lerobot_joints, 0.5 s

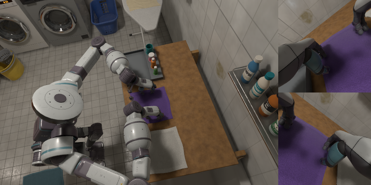R joints 142 38 -95 129 -121 89 -86, 678 -20 27, 0 -1 -100, 100 -3 0, 38, tips 21 30 153, 30 88 154, 6 90 154. L joints 123 60 -73 133 57 -86 68, 680 185 27, -1 1 -100, -100 4 1, 44, tips 22 -25 154, 30 -89 155, 5 -90 155. Torso joints 156. Base. Camera 634 -537 1268, -1 51 -86, 98 -18 -12
{"right_j1.pos": 141.7, "right_j2.pos": 37.9, "right_j3.pos": -94.8, "right_j4.pos": 128.7, "right_j5.pos": -121.2, "right_j6.pos": 88.5, "right_j7.pos": -86.5, "right_grip.pos": 32, "right_thumb_x.pos": 21.5, "right_thumb_y.pos": 29.8, "right_thumb_z.pos": 152.8, "right_index_x.pos": 30.2, "right_index_y.pos": 87.5, "right_index_z.pos": 154.2, "right_middle_x.pos": 5.6, "right_middle_y.pos": 89.8, "right_middle_z.pos": 154.0, "left_j1.pos": 122.5, "left_j2.pos": 60.4, "left_j3.pos": -73.3, "left_j4.pos": 132.8, "left_j5.pos": 57.4, "left_j6.pos": -86.1, "left_j7.pos": 67.8, "left_grip.pos": 37, "left_thumb_x.pos": 21.7, "left_thumb_y.pos": -25.4, "left_thumb_z.pos": 153.7, "left_index_x.pos": 29.7, "left_index_y.pos": -88.9, "left_index_z.pos": 155.3, "left_middle_x.pos": 5.5, "left_middle_y.pos": -89.8, "left_middle_z.pos": 154.7, "t1.pos": 156.1, "forward.pos": 0.0, "left.pos": 0.0, "turn_left.pos": 0.0}

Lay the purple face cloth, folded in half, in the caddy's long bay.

{"right_j1.pos": 140.7, "right_j2.pos": 37.8, "right_j3.pos": -95.5, "right_j4.pos": 128.6, "right_j5.pos": -122.7, "right_j6.pos": 88.1, "right_j7.pos": -86.2, "right_grip.pos": 17, "right_thumb_x.pos": 21.4, "right_thumb_y.pos": 35.5, "right_thumb_z.pos": 152.5, "right_index_x.pos": 29.4, "right_index_y.pos": 82.3, "right_index_z.pos": 154.1, "right_middle_x.pos": 5.6, "right_middle_y.pos": 87.6, "right_middle_z.pos": 154.2, "left_j1.pos": 121.3, "left_j2.pos": 60.5, "left_j3.pos": -73.7, "left_j4.pos": 132.7, "left_j5.pos": 56.1, "left_j6.pos": -85.3, "left_j7.pos": 67.9, "left_grip.pos": 19, "left_thumb_x.pos": 21.7, "left_thumb_y.pos": -34.4, "left_thumb_z.pos": 151.9, "left_index_x.pos": 29.7, "left_index_y.pos": -80.4, "left_index_z.pos": 153.2, "left_middle_x.pos": 5.5, "left_middle_y.pos": -85.7, "left_middle_z.pos": 153.1, "t1.pos": 155.9, "forward.pos": 0.2, "left.pos": -0.2, "turn_left.pos": 0.0}
